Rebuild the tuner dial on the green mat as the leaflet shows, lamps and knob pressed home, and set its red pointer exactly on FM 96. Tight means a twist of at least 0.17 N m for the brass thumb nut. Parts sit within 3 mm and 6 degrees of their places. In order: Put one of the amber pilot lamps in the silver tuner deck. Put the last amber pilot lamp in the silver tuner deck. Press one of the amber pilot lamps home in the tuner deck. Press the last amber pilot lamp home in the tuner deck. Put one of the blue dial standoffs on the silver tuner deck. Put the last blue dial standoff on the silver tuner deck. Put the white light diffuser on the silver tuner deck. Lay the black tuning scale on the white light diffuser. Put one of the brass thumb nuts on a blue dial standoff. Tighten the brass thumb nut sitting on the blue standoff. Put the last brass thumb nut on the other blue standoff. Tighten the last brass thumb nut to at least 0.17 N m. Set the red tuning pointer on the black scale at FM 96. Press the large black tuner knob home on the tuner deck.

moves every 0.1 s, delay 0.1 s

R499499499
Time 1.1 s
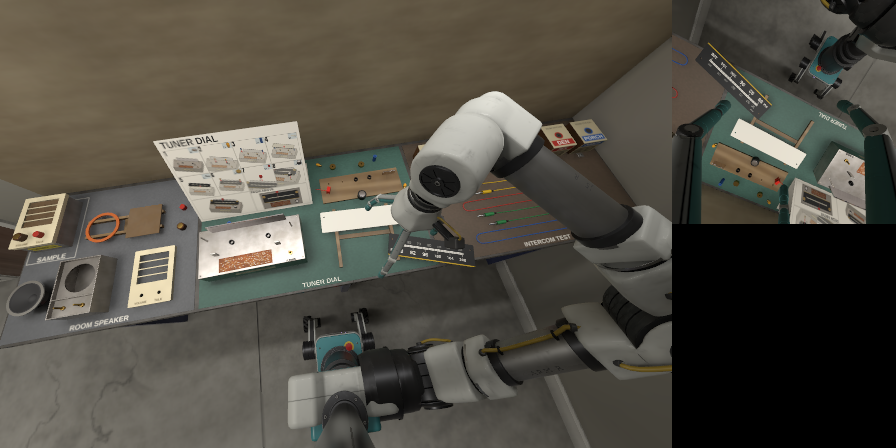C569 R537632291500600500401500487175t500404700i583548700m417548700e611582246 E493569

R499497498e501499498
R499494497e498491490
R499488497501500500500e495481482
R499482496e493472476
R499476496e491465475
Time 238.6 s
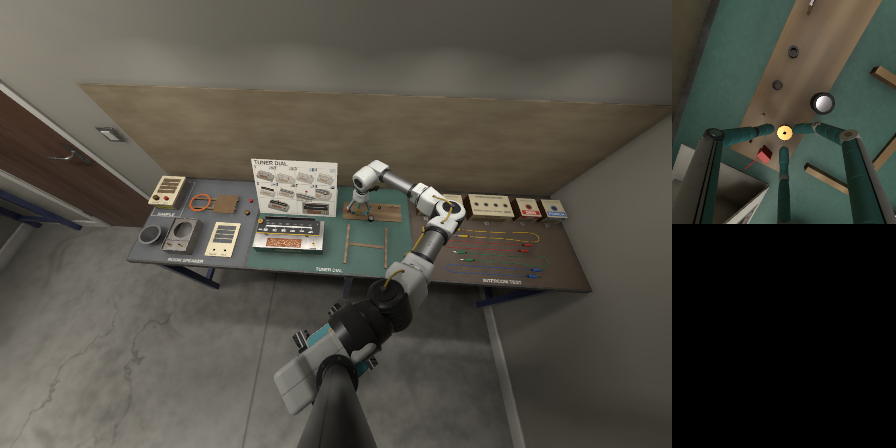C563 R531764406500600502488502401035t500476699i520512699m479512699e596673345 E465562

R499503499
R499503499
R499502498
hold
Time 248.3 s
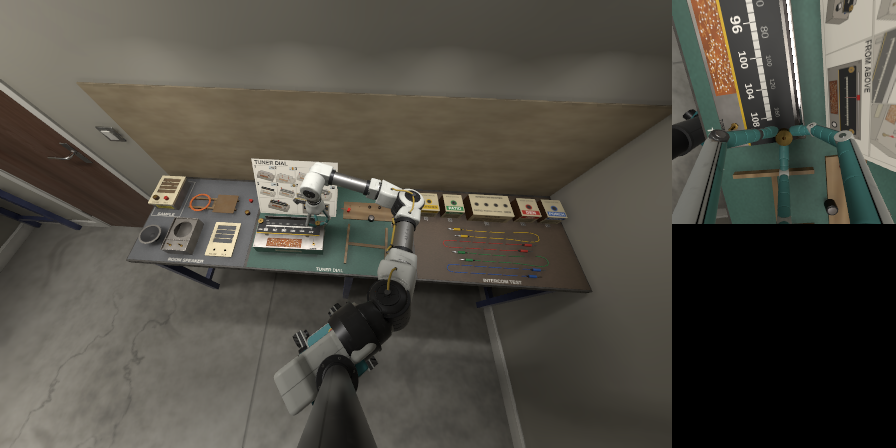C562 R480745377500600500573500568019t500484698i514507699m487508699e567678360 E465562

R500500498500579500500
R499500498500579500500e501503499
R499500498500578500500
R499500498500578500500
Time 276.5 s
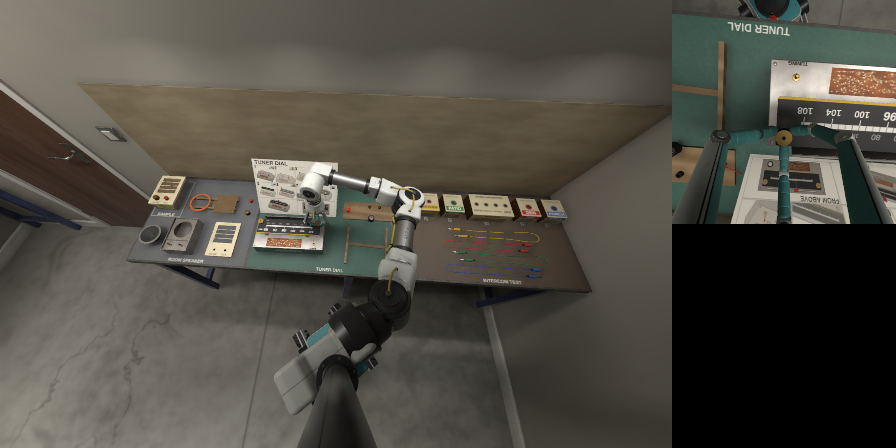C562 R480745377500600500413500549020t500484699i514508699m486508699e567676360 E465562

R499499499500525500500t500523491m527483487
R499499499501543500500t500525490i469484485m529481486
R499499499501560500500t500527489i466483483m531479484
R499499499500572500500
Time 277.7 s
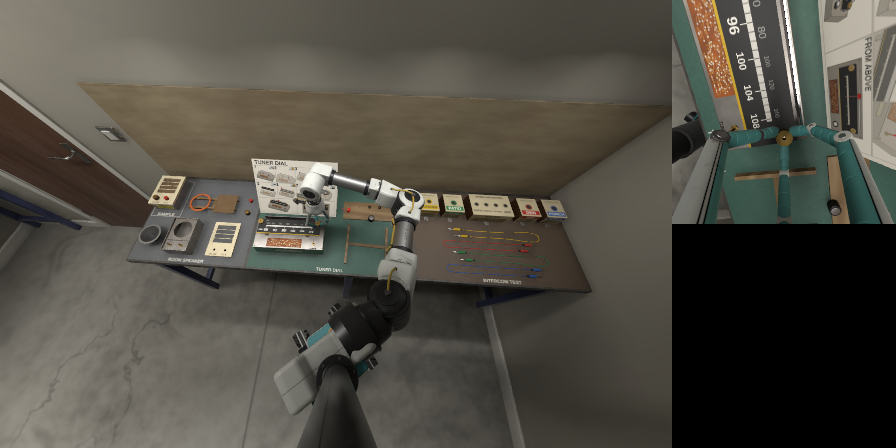C562 R480745377500600500578500562018t500485698i513507699m487508699e567678360 E465562

R500499499500538499500
R500499498500535499500
R500499498500535500500
R500498498500534500500
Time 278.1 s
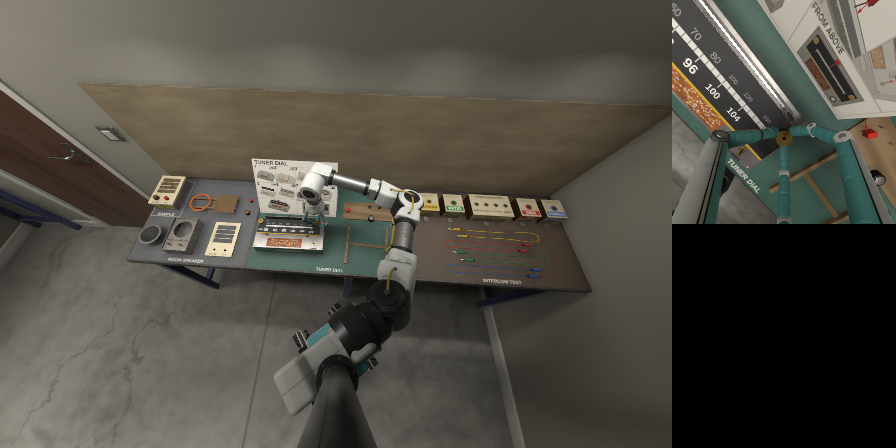C562 R480745377500600500597500524018t500485698i513507699m487508699e566679360 E465562

R500498498500534500500
R500498498500534500500
R500498498500534500500
R500498498501530500500
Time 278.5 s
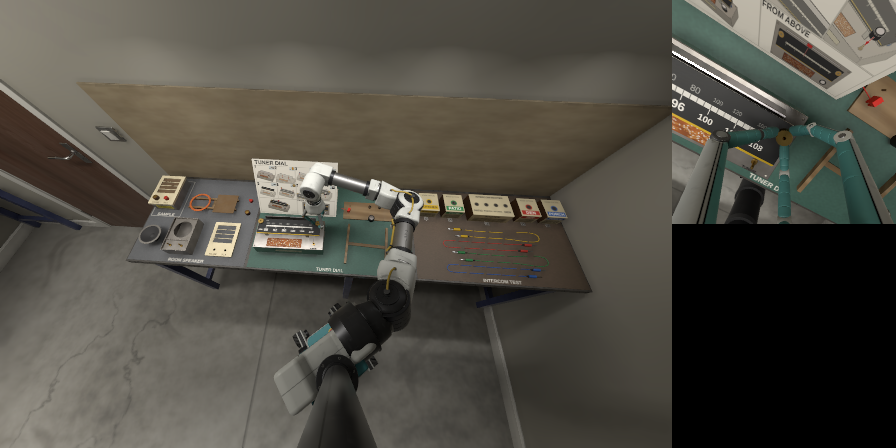C562 R480745377500600499599500487018t500485698i514507699m487509699e567680359 E465562

R500498498501525500500m532476482
R500498498500520500500
R500498499500518500500
R500498499500517500500
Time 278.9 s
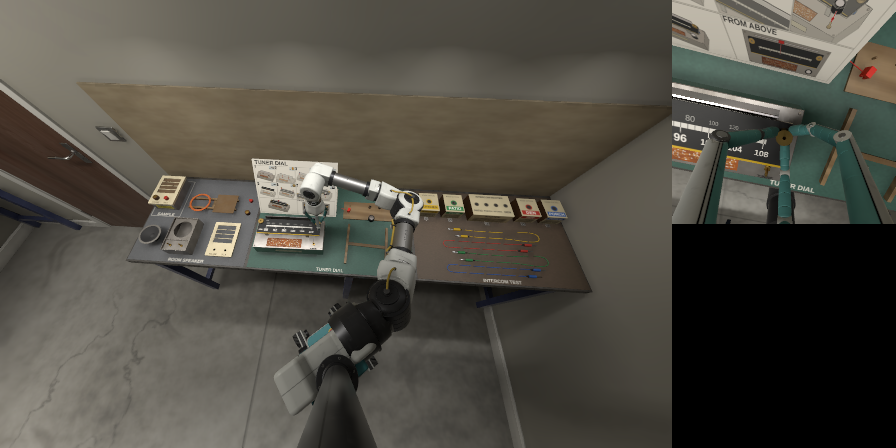C562 R480745377500600500592500461018t500485698i514507699m487509699e567681359 E465562

R500498498500517500500i463483482m531475482
R500498498500517500500
R500498498500518500500
R500498498500518500500
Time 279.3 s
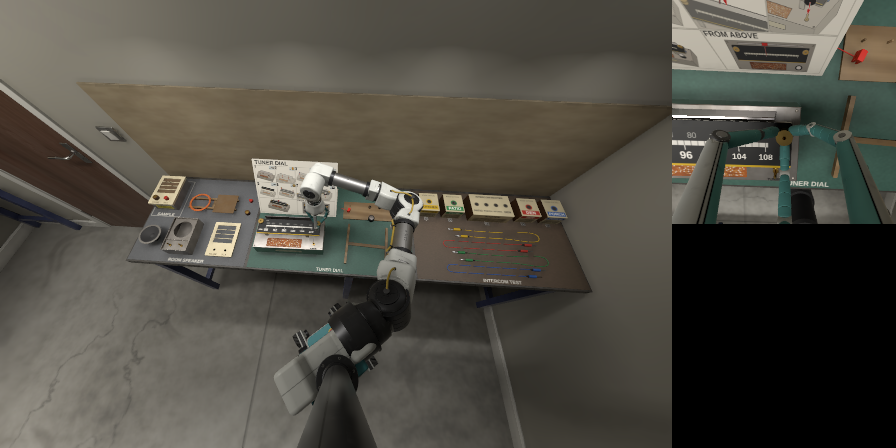C563 R480745377500600500583500445018t500485698i514507699m487509699e566681359 E465562

R500498498500517500500i462484482m531474482
R500498498500512500500
hold
hold
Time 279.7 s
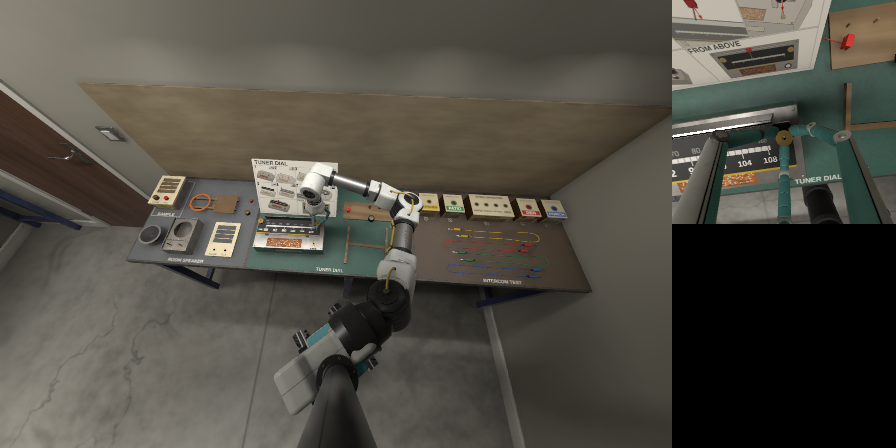C563 R480745377500600500574500432018t500485698i514507699m487508699e566682359 E465562

hold
hold
R499498498500505500500
R499498498500510500500
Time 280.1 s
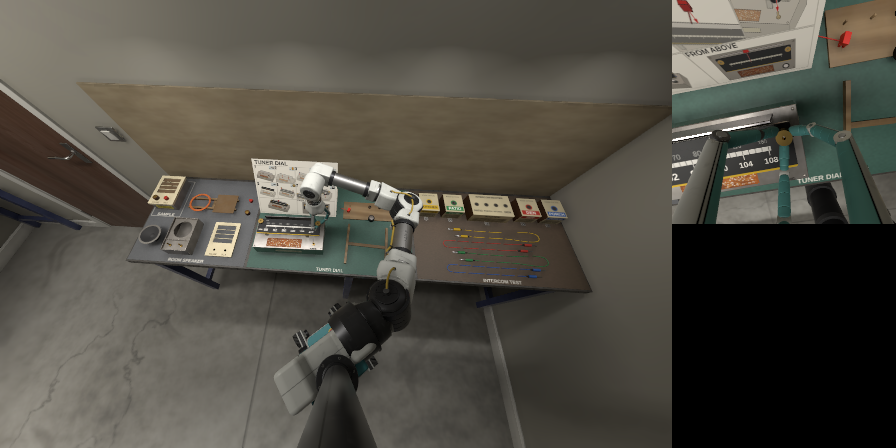C563 R480745377500600500572500430018t500485698i514507699m487508699e566682359 E465562

R500498498500514500500
R500498498501516500500e502497500
R500498498501516500500i462485481m530473482
R500498498500516500500
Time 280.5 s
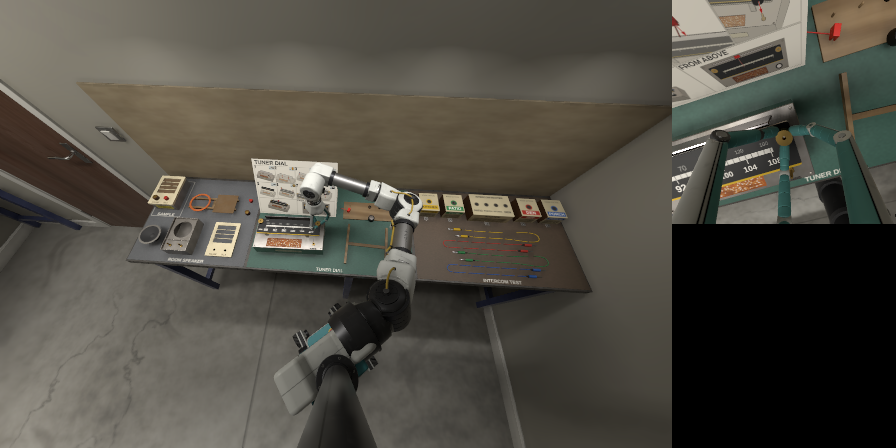C563 R480745377500600500560500420018t500485698i514507699m487508699e566681359 E465562

R500498498500516500500
R499498498500517500500
R499498498500517500500
R499498498500516500500
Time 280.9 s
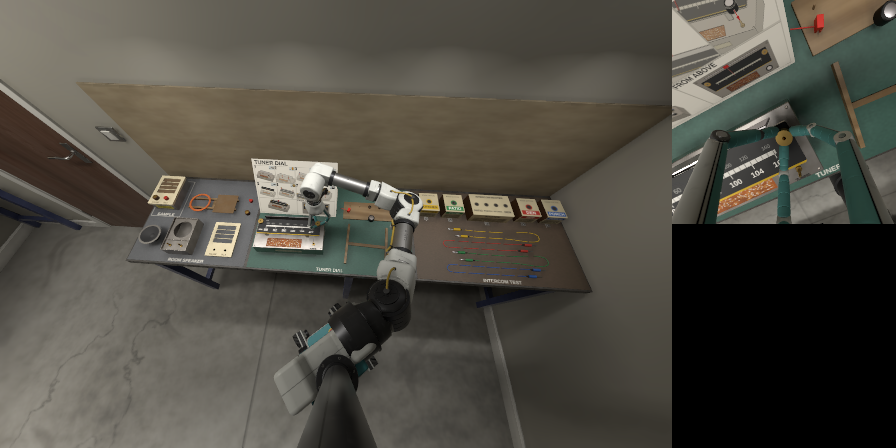C563 R480745377500600500545500411018t500485698i513507699m487508699e566681359 E465562

R499498498500516500500
R499498498500516500500
R499498498500516500500
R500498498500516500500
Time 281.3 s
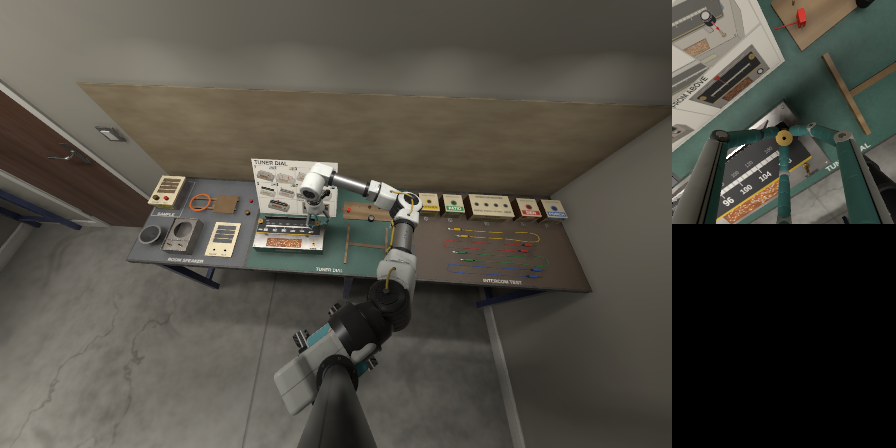C563 R480745377500600500529500404018t500485698i514507699m487508699e566682359 E465562

R500498498501517500500
R500498498501516500500
R499498498500512500500
Rt501527489i461486481m529471481
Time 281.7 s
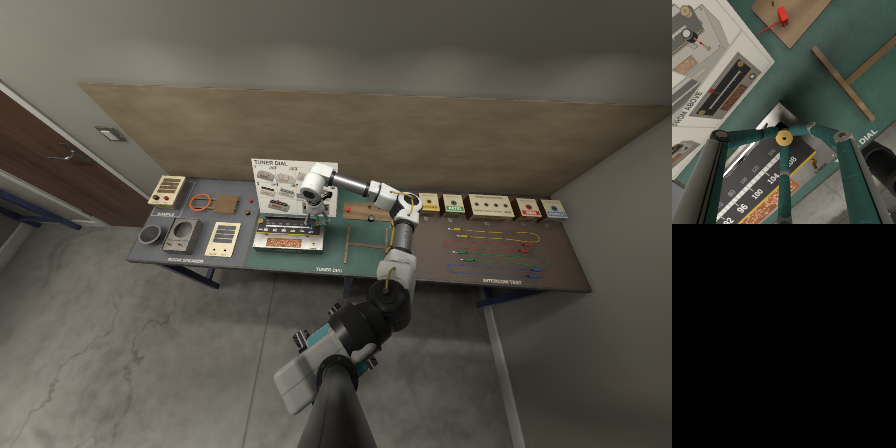C563 R480745377500600500513500401018t500485698i514506699m488509699e566682358 E465562

hold
hold
Ri460487481
hold
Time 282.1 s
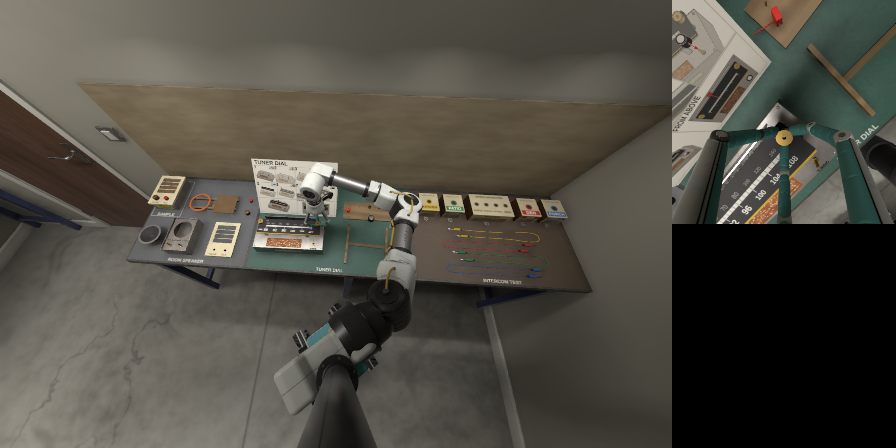C563 R479745377500600500511500401018t500485699i514506699m487508698e566682359 E465562

hold
R500498498500505500500
R500498498500510500500
R500498498500513500500
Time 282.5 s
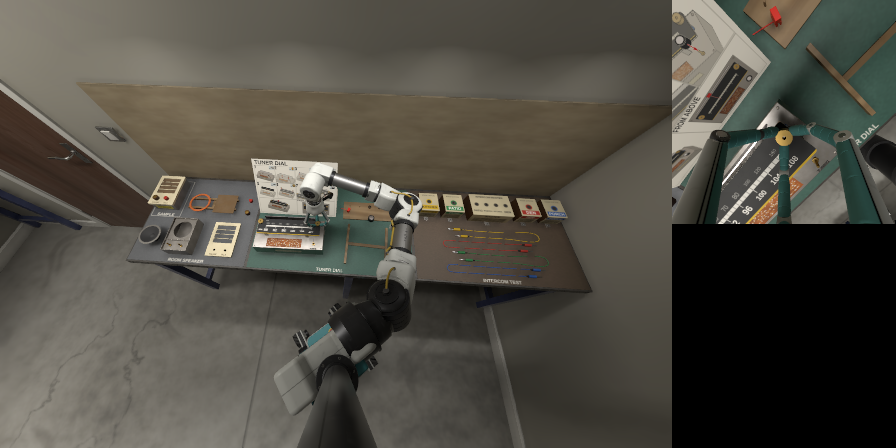C563 R480745377500600499507500400018t500485699i514506699m487508698e566682358 E465562

R499498498501515500500
R499498498501515500500t501528489i460488481m529470482
R499498498500516500500
R499498499500516500500
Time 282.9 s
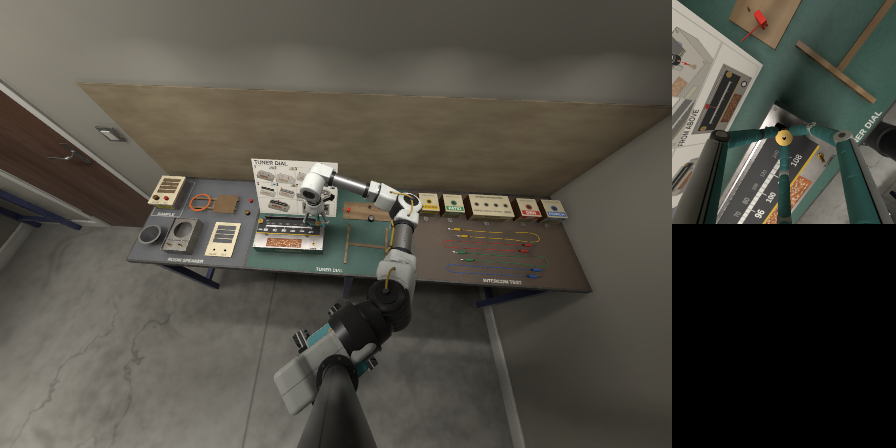C563 R479745377500600500492500400018t500485699i514506699m487508698e566683358 E465562

R499498499500516500500
R500498498500515500500
R500498498500515500500
R500498498500515500500
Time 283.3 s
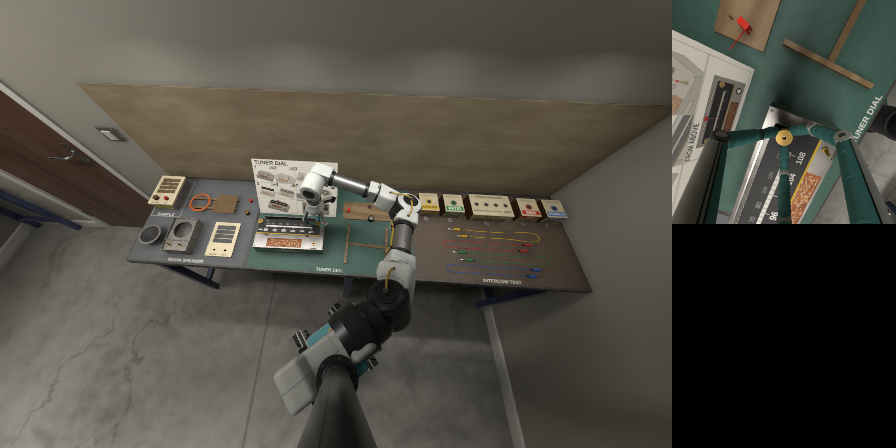C563 R479745377500600500476500403018t500485699i514506699m487508698e566683358 E465562

R500498498500515500500t501527489i459489481m528469481
R499498498500512500500
hold
hold
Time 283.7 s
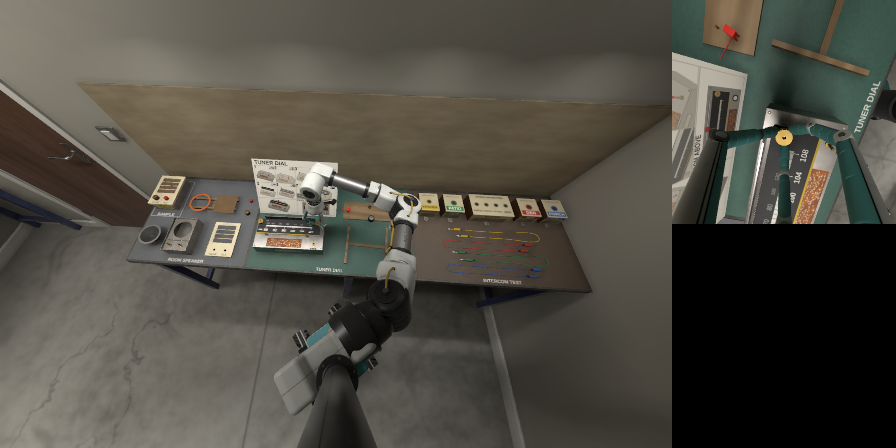C563 R479745377500600500464500407018t500485699i515505699m488508698e566684358 E465562

Rt501528489i458492481m526468482
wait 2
Rt501514495i479494492m516485492
Rt500499500i500499500m501500500
Ri501500500m499500500
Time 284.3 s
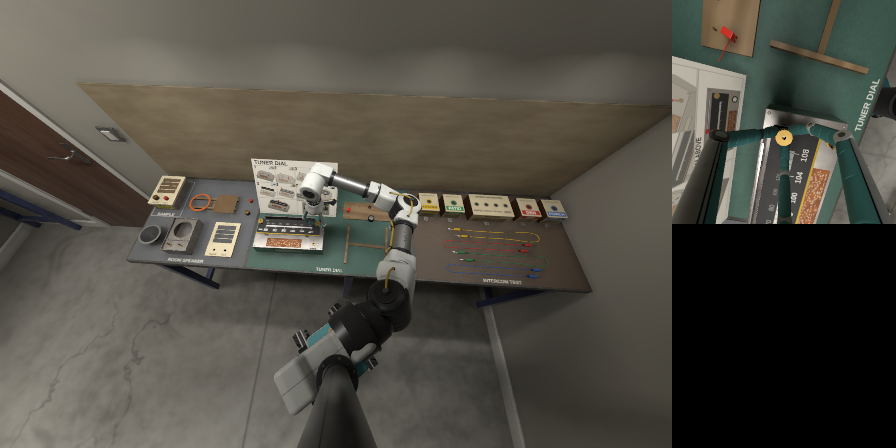C563 R479745377500600500463500407019t500484699i515505699m487509698e565684358 E465562

Rt500499500i501502500m498500500
R500499499t500499500i500503500m497500500
Rt500498500i501502500m497501500
Rt500493500i505506500m493503500
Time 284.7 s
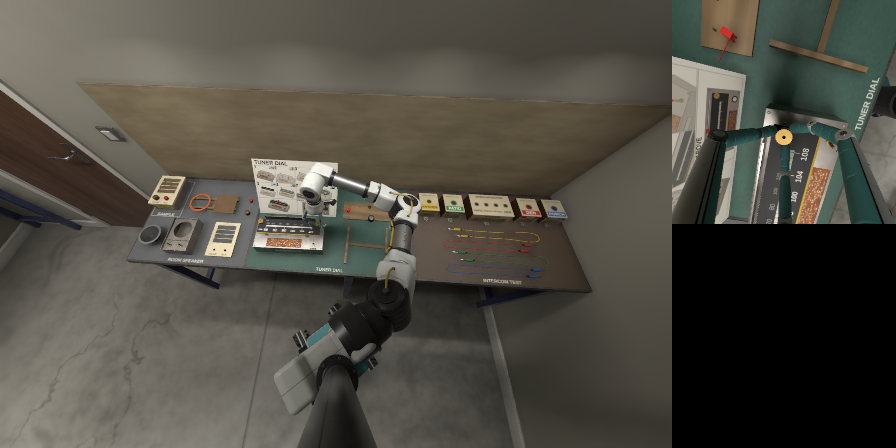C563 R479745377500600500462499407024t500481699i518506699m486510699e566684358 E465562

Ri506507500
hold
Ri503504501m498500501
Ri500501501
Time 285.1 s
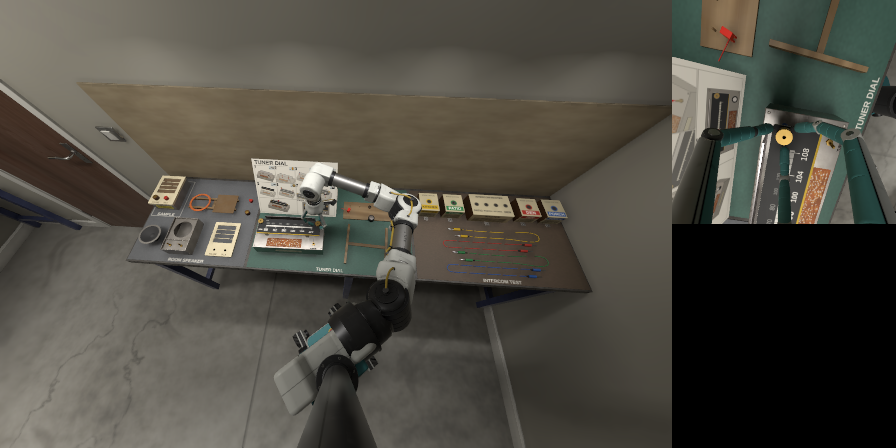C562 R479745377500600500462499407039t500474699i523513699m479513699e566684358 E465562

Ri499499500
Rm498500501
Rm498500500
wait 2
Rm498500500
R500498498t500502500i498499500m501499500
R500496498t500504500i496498500m503498500
R501492499t500500501i500501500m500500501
